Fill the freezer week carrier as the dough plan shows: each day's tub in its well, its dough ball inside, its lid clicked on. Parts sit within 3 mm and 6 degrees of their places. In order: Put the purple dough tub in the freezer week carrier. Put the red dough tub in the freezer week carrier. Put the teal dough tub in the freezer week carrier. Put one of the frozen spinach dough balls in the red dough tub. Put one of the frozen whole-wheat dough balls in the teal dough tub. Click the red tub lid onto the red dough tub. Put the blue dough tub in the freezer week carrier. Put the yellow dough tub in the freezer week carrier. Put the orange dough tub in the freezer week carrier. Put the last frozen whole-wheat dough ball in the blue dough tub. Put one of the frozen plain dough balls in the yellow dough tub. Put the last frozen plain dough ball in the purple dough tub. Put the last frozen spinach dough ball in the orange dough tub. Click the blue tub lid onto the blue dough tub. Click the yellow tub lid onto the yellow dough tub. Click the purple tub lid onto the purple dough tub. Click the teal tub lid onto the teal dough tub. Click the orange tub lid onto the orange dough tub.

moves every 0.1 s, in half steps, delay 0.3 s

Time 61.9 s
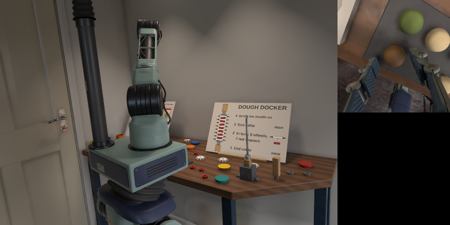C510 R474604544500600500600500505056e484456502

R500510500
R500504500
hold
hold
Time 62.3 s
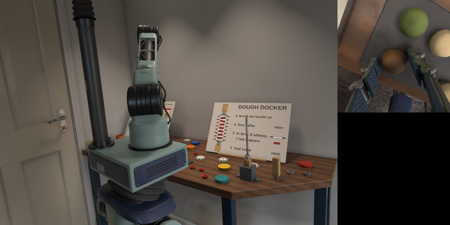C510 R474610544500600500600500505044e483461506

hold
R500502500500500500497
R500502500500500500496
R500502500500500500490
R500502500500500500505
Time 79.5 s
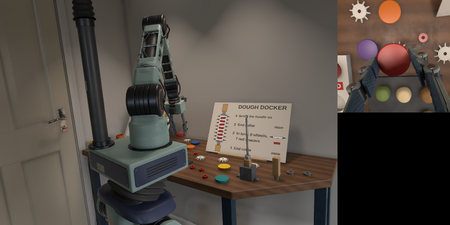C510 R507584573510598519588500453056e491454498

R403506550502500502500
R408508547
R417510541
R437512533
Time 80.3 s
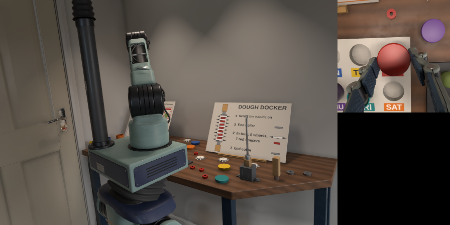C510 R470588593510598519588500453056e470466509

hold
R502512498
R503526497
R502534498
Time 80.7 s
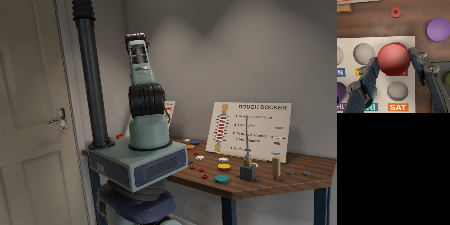C510 R468588593509598519588501453056e469467510

R500532500
R500526500
R500518500
R500516500
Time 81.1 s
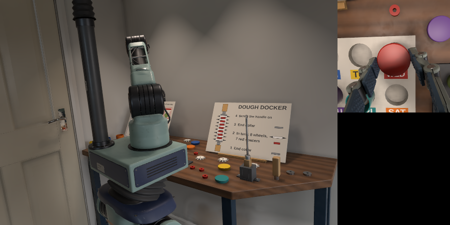C510 R469594593509598519588501453056e469469512

R500516500
R500516500
R502518500
R502520500498500500500
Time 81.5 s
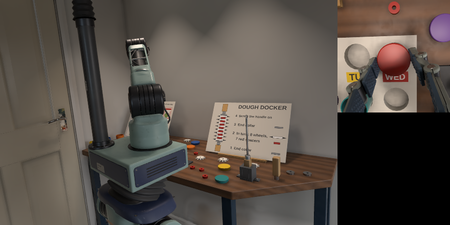C510 R469598593509598519588501453056e469472513

R502520502
hold
hold
R502512500
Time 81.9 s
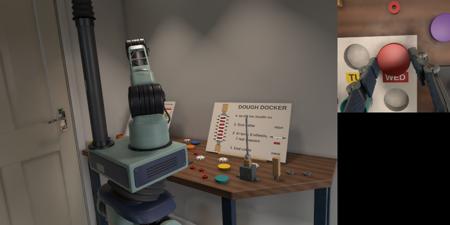C510 R469598593510598519588500453056e468473514

R500504498
R500494498
R500486498
R500482500
R500488500
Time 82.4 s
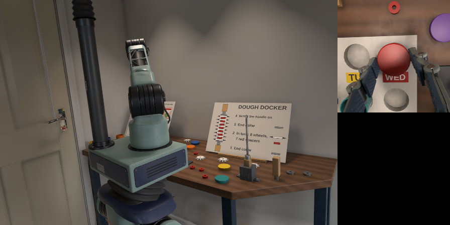C510 R469598593510598519588500453056e468473514

hold
hold
hold
R500506502
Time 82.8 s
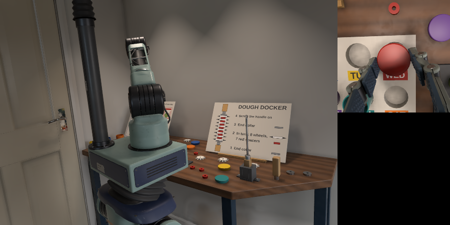C510 R469596593510598519588500453056e469471513

R502512502
R502514502
R500510500500500500513
R500506500
hold
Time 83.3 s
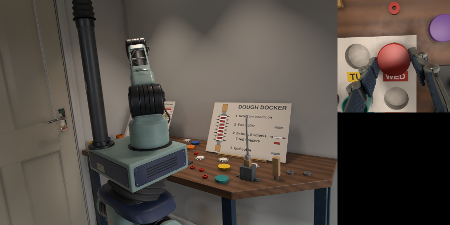C510 R469598593510598518588500453056e469472513

R500500500
hold
hold
hold
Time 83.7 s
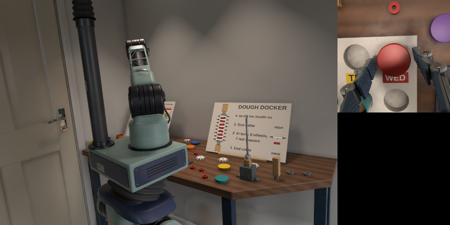C510 R469599593510598518588500453069e469473514

R498490498
R497478493
R498464479
R498456463
R499458449
R500470443
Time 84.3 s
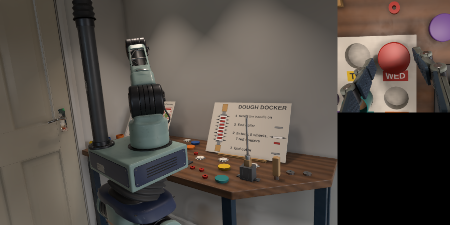C510 R468596593510598519588500453069e468471513

R502484455
R501492469
R501496486
hold
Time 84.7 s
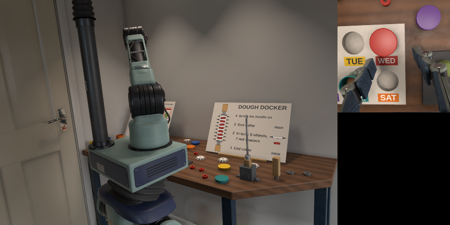C510 R468588582510598519588500453069e468461504

hold
hold
hold
B500501500
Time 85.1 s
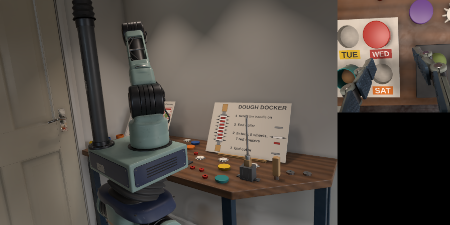C510 R469586578510598519588500453069e469458502

B499504500
B497508500
B496512500
B496515500
B495518500
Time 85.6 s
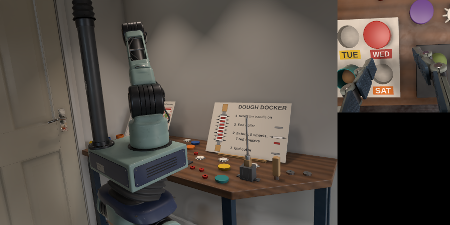C510 R468586579510598518588500453069e468458502

B494520500
B493523500
B493526500
B492529500
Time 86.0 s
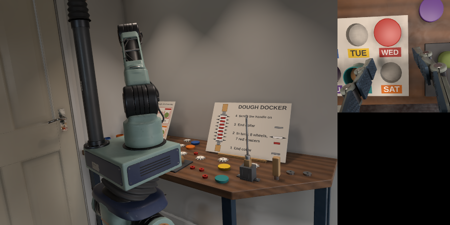C510 R463587582510598518588500453069e462458506

B491530500
B491532499
B490534499
B490536500
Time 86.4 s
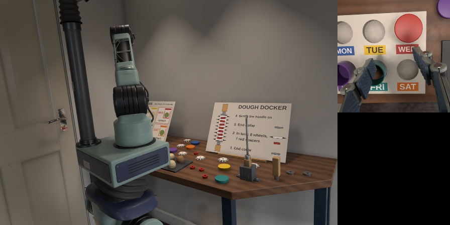C510 R453587588510598518588500453069e453458512

B490536500
B489537500
B489538500
B489539500
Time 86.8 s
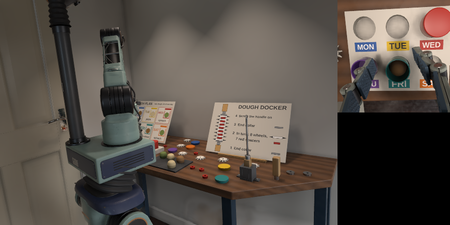C510 R440587597510598518588500453069e440458520

B489540500
B488539500
B489538500
R500500498 B489537499
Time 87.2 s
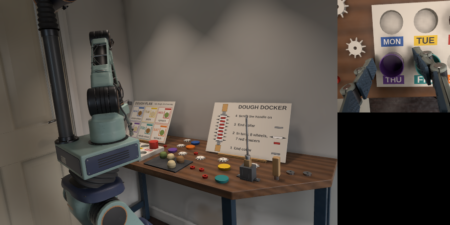C510 R425586606510598518588500453069e425458529

B490536499
B490536500
B490534500
B490532500
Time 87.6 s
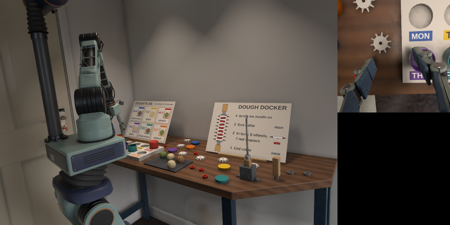C510 R410587615510598518588500453069e410458538

B491530500
B492527500
B493525500
B494522500
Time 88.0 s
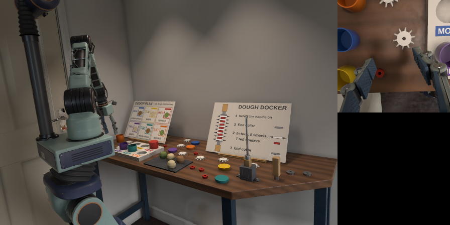C510 R395587624510598518588500453069e394458549

B495520500
B495517500
B496514500
B497510500
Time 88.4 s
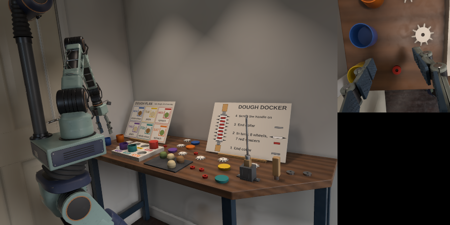C510 R387587629510598518588500453069e387458553

B498507500
B499504500
hold
hold
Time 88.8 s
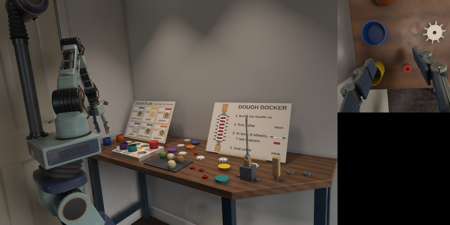C510 R382587633510598518588500453069e381458556

R500504508498500502503
R500510518493500503500
R503522533489500506500
R504528546486500509500
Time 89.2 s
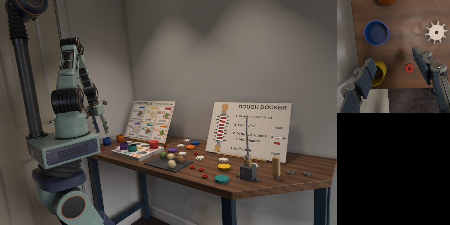C510 R381587634510598518588500453069e381459558

R507534553483500511500
R506532548483500511500
R502524535488500508500
R501516523493500505500
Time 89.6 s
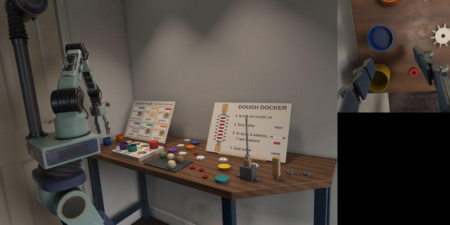C510 R381591640506599510588500453072e384466565

R500508510
hold
hold
hold
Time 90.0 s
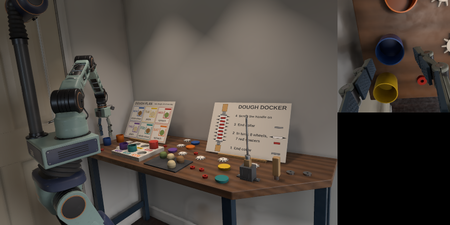C510 R382596649500600500588500453072e389480574

R501502506
R499506512
R498520508
R499532504
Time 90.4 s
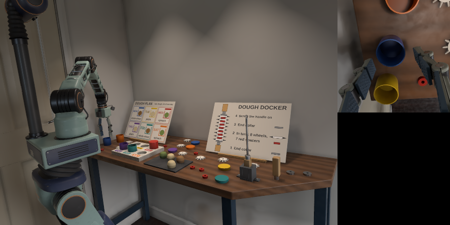C510 R382596649500600500588500453072e389480574

R500536502
R500534500500500500477
R500524500
R500512500
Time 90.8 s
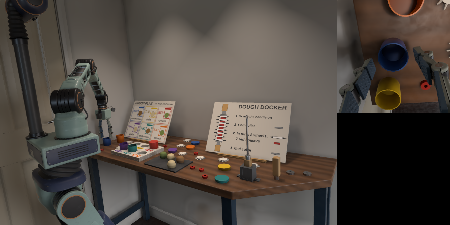C510 R382601651500600500588500453072e389485577

R500504500
R500502500
hold
R500502500500500500494
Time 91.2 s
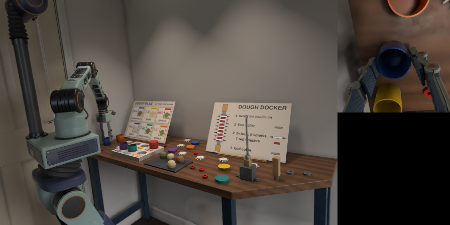C510 R382606651500600500588500453054e389488577

hold
hold
R500488500
R502468498
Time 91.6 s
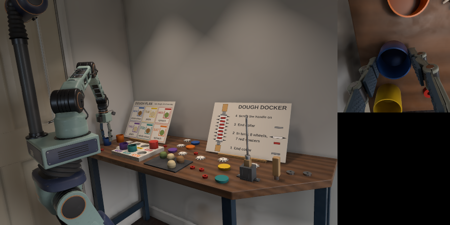C510 R382606651500600500588500453054e389488577

R511442494
R526426485
R553432471
R576450459
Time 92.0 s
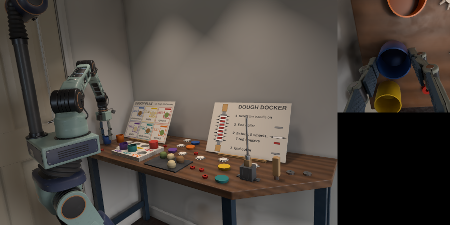C510 R382601650500600500588500453054e389485577

R590468452
R593482449
R596492447
R595496449
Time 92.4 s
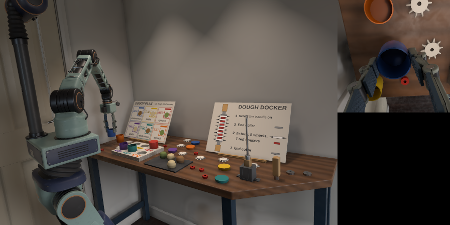C510 R395588644500600501588500453054e395472570

R597498450
R597500450
R590502452
R582508454
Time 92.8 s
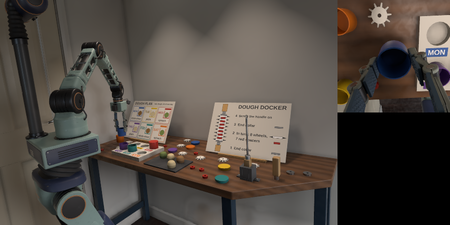C510 R416586632500600500588500453054e405464563

R560510468
R537512481
R516508491
hold
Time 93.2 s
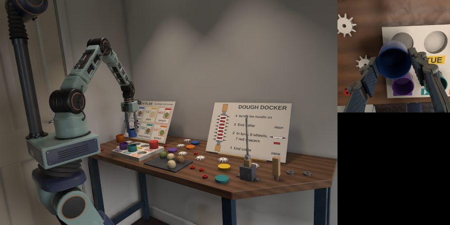C510 R435587622500600500588500453054e415461558

hold
hold
R500500500
hold
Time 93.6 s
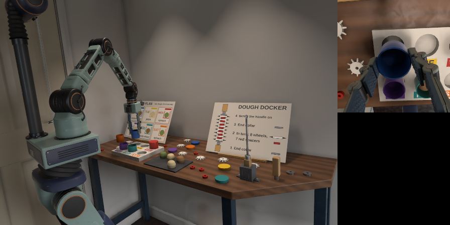C510 R438588621500600500588500453054e418462557

R500508500
R498522502
R497536503
R498542502
R500540500
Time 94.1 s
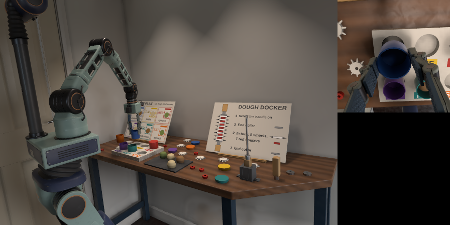C510 R438590621500600500588500453054e418462557

R500532500
R500526500
R500524500
R500520500
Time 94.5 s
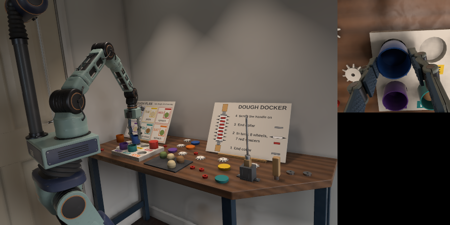C510 R438598621500600500588500453054e419466561

R500514500
R500508500500500500513
hold
R500500500
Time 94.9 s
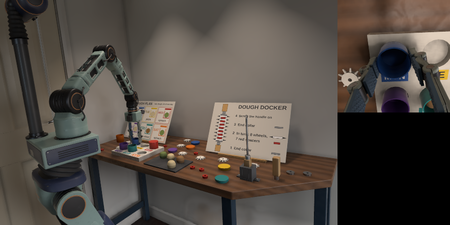C510 R438603621500600500588500453054e420470563

hold
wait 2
R500486500
R498470500500500500505
R481454502500498500500
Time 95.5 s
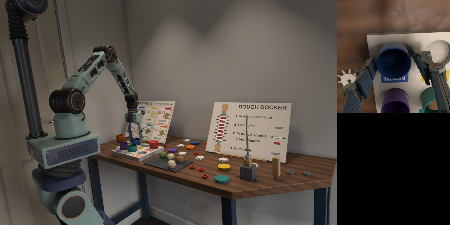C510 R438604621500600500588500453067e420470563

R460448506500496500500
R430460511500494500500
R409482515500494500500
R399496515500494500500
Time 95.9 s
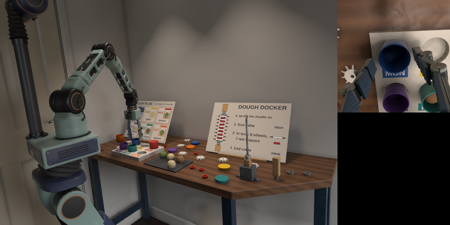C510 R436598621500600500588500453072e418466561

R395502514500494500500
R397502514500492500500
R398504517500492502500
R396504516500494502500
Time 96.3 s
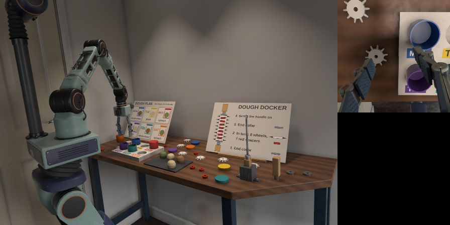C510 R418592624500600500590500457072e408462560

R396504516500494500500
R394504516500492500500
R399504515500494500500
R405506514500494500500
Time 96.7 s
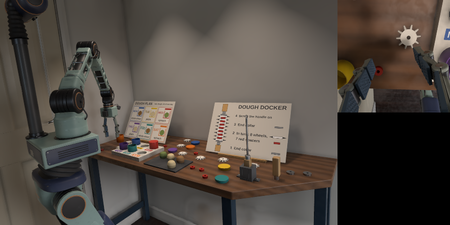C510 R396593627500600500592500462072e397463563

R415510512500494502500
R439512509500496502500
R464512506
R483506502502498500500
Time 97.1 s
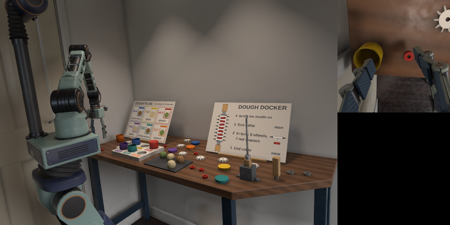C510 R374594630501600500594499467072e386466565

R494504501
hold
R500500500
R500500500
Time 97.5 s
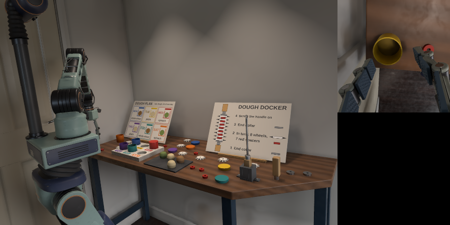C510 R364596631500600500595499469072e381469567

R498502510
R494506519
R494518517
R498530508
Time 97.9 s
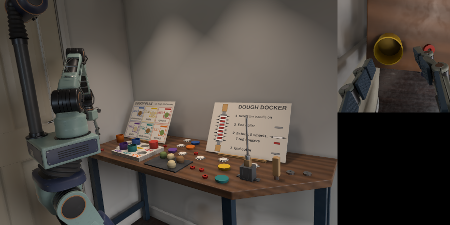C510 R364597632500600500595500469072e381470567

R500536502
R500534502500500500477
R500524502
R500514500
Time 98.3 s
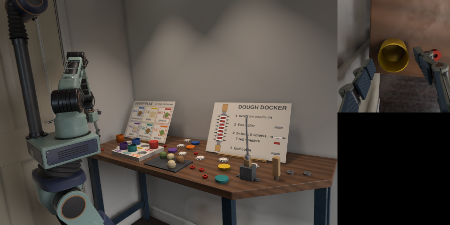C510 R363601635500600500595500469072e380474570

R500506498
hold
hold
R500502500500500500494
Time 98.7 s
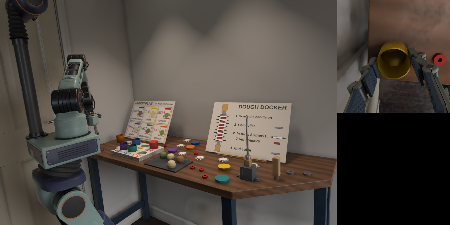C510 R363606635500600500595500469054e380477571

hold
hold
R500488500
R502470498
R513446497500496500500
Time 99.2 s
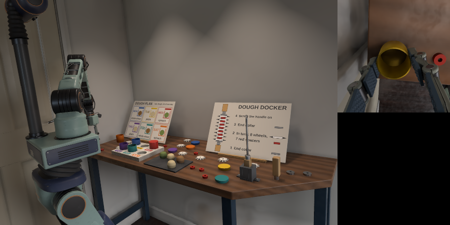C510 R363606635500600500595500469054e379477571

R526430491500494500500
R551432482500492502500
R577448476498490500500
R594466473498490500500
